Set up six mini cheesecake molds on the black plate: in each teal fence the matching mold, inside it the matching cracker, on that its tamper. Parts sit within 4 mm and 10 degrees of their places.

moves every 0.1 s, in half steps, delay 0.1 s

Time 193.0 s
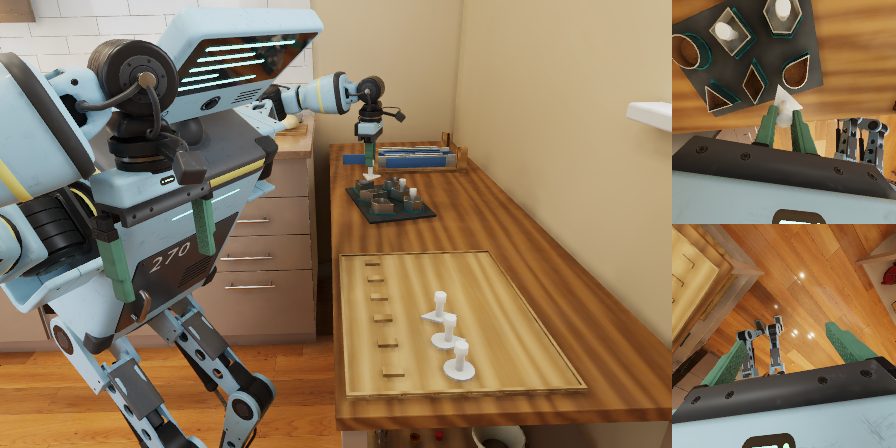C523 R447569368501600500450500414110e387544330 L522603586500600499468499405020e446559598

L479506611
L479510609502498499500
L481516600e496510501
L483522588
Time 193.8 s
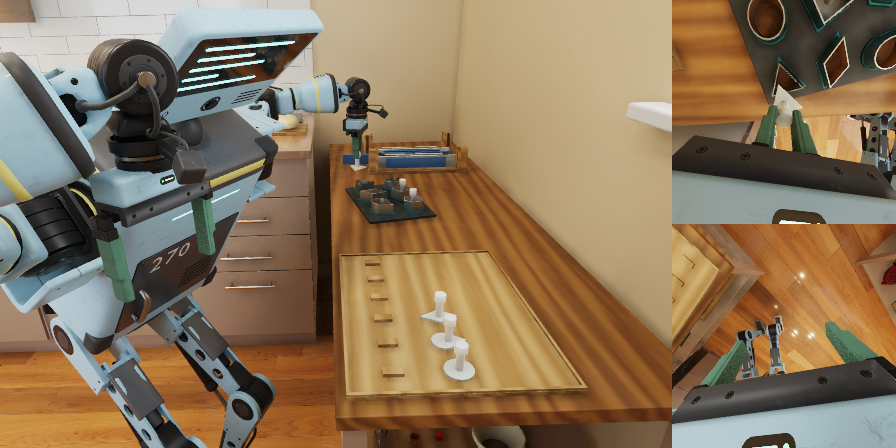C523 R447569369501600500450500414110e387544330 L515608624500600500470500405020e442561598

hold
L502504499
hold
hold
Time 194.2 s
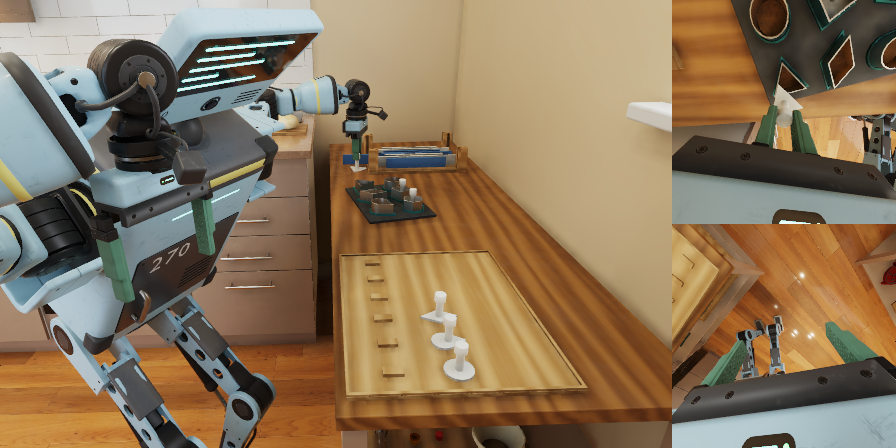C523 R447569368501600500450500414110e387544330 L515609625500600500470500405020e442561598

hold
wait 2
L509506496
L519514493
L524528490
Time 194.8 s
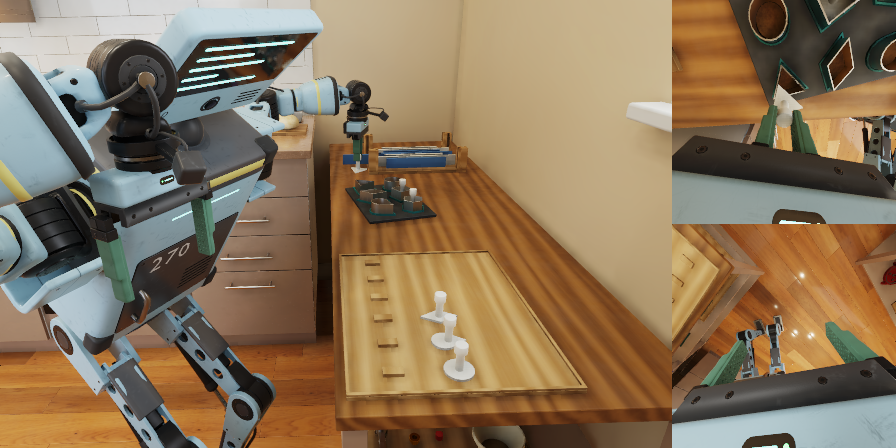C523 R447569368501600500450500414110e387544330 L516610624500600500470500405020e443561598

L522538491
L515538494
L506532498e503518503
L500522500e499516503
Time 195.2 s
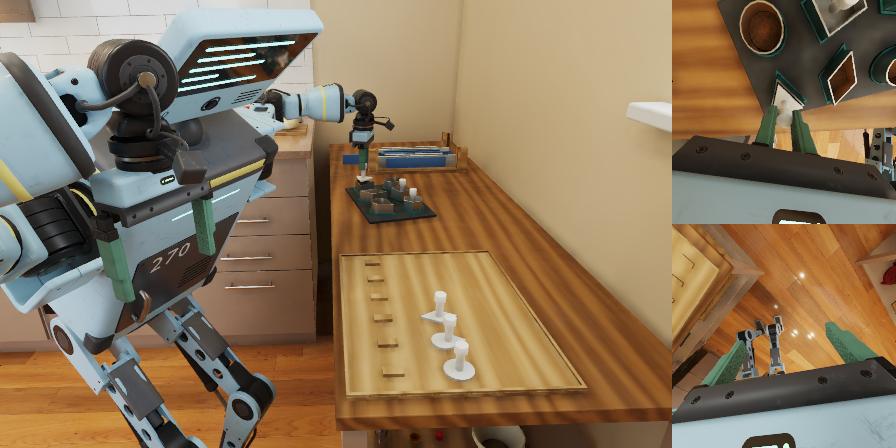C523 R447569368501600500450500414110e387544330 L520618623500600500470500405020e446563599

L498514501e501508502
L500508500e500500500
hold
hold
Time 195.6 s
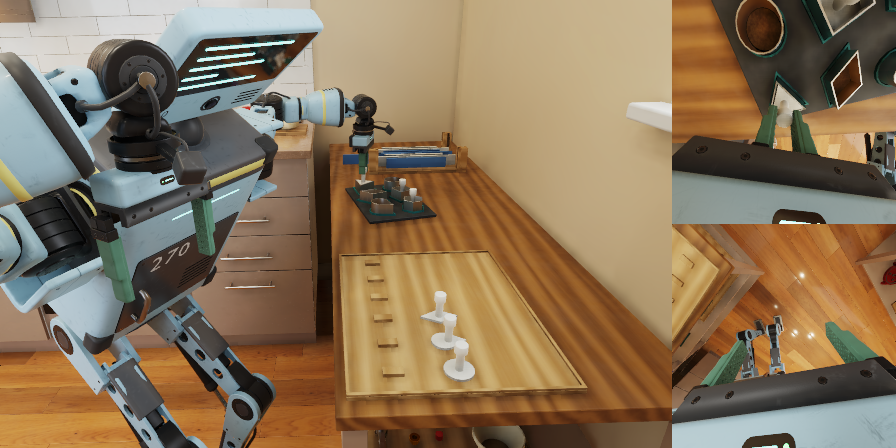C523 R447569368501600500450500414110e387544330 L520621623500600500470500405020e446565599

hold
L498512501
L498522501
L500524500
L500520500
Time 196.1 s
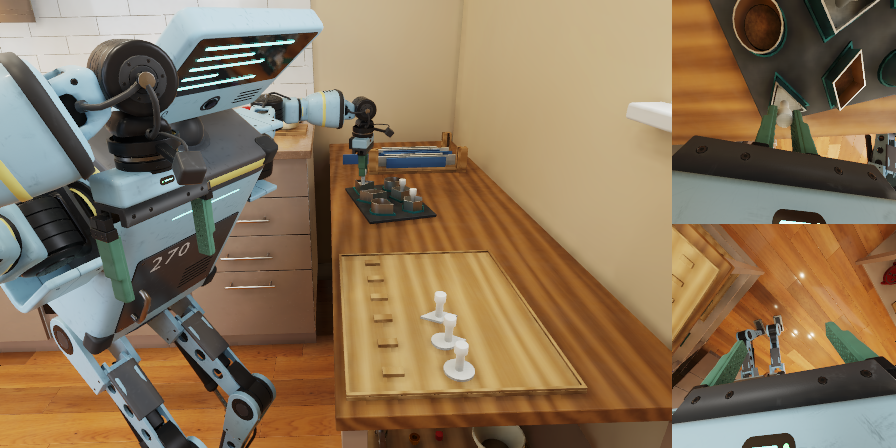C523 R447569368501600500450500414110e387544330 L520623623500600500470500405020e446565599

L500512500
hold
hold
L500502500500500500510
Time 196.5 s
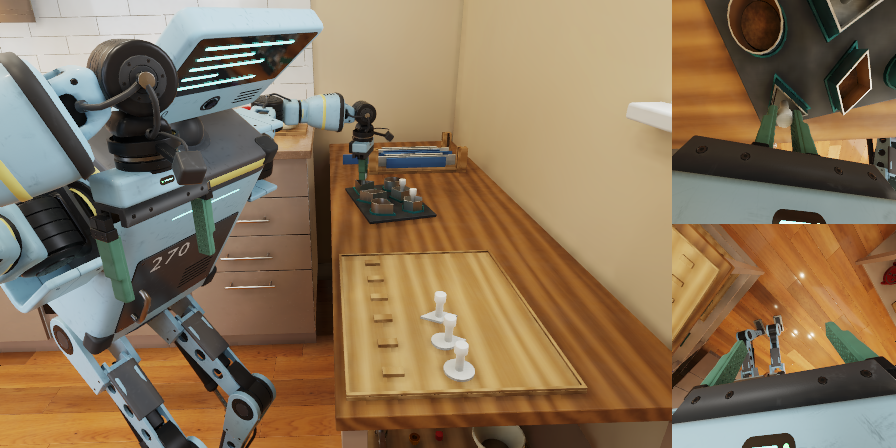C523 R447569368501600500450500414110e387544330 L520626623500600500470500405020e446566599

hold
L500500500
hold
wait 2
L500486500
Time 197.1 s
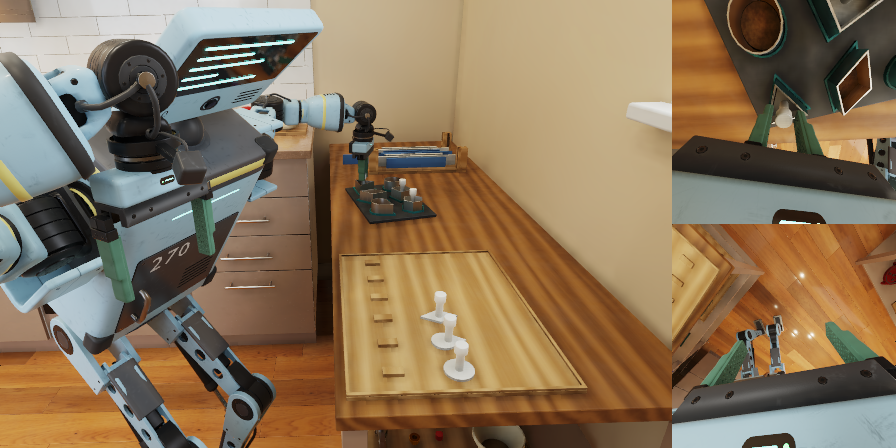C523 R447569368501600500450500414110e387544330 L520626623500600500470500405030e446566599

L501470497
L505452474
L507444448e497488499
L512454420e497492499
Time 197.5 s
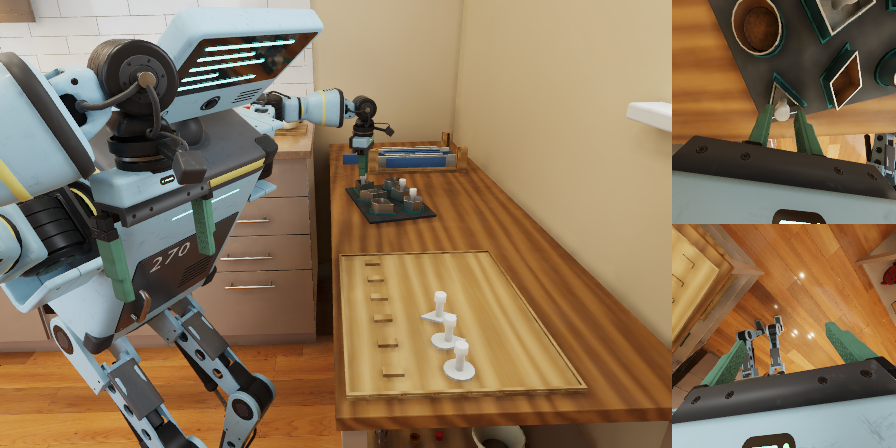C523 R447569369501600500450500414110e387544330 L520620621500600500470500405030e446564599

L515472402498500501509e502494499
L516488393e506496500
L517494390e511498500
L516498388e522500500
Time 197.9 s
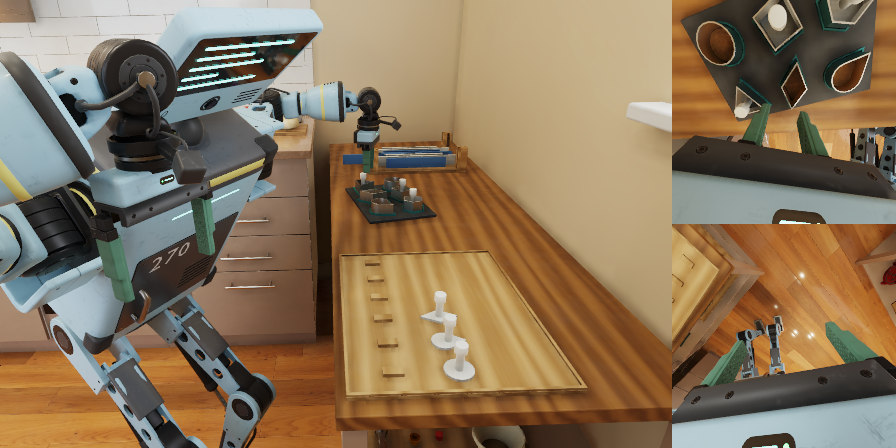C523 R447569368501600500450500414110e387544330 L523613601500600500470500405039e446562599

L516500388e528500500
L516502388499502498500e538500498
L515500391e546506497
L515500391e556510495
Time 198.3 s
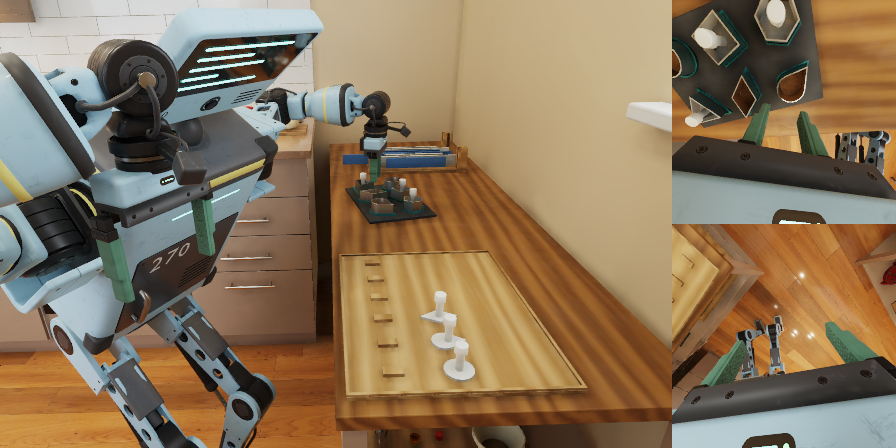C523 R447569368501600500450500414110e387544330 L526613577500600501469501405039e452562599

L517500390498500501500e564514494
L517500390
L515500391
L515502391
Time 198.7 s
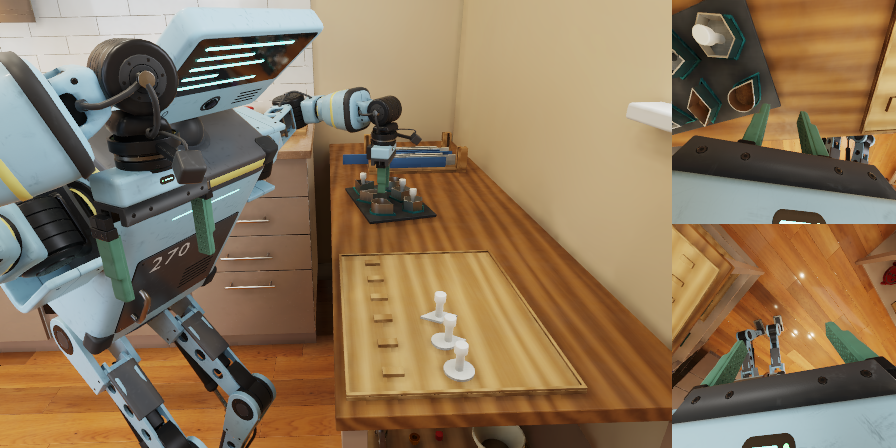C523 R447569368501600500450500414110e387544330 L529612553500600500469500405039e466565597

L517500390498502501500
L515500391
L515502391
L516502388
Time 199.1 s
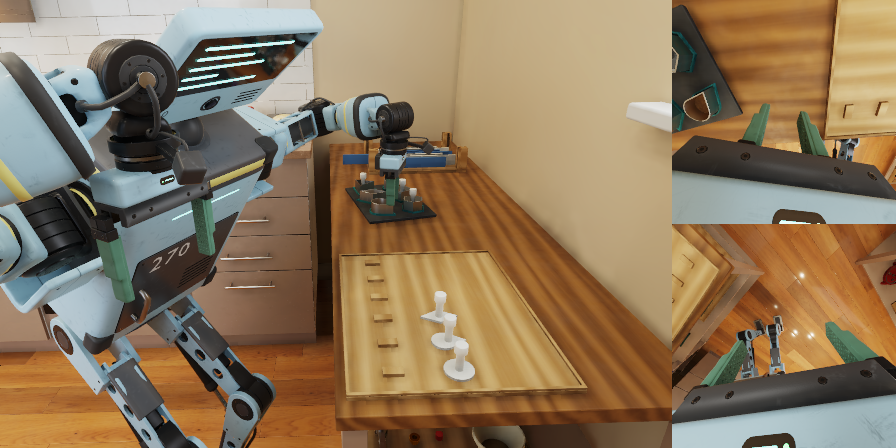C523 R447569368501600500450500414110e387544330 L533612527500600500468500405039e491572587

L516500388
L515500391e589530420
L515500391
L515500391499502498500
